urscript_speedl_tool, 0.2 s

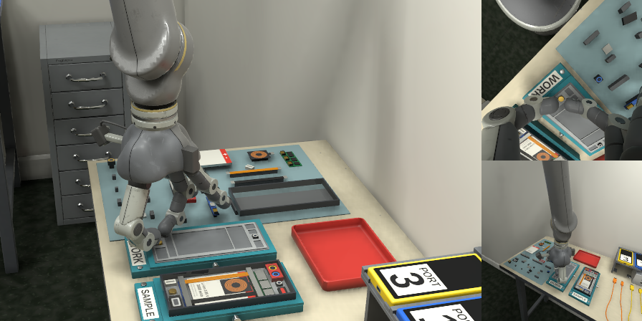R -106 564 914, 0 100 0, 52 0 85, 7, tips 0 -17 158, 30 123 158, 0 14 160, -30 122 159. Base. Camera 590, 1 44 90, 100 -1 0

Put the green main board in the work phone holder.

speedl(in_tool([0.004, 0.002, -0.005, 0.00, 0.00, 0.00]), a=5)
rq_move(234)
set_thumb([0.000, -0.021, 0.000])
set_index([0.000, -0.005, 0.002])
set_middle([0.000, 0.022, 0.000])
set_ring([0.000, 0.000, 0.000])
set_base([0.000, 0.000, 0.00])
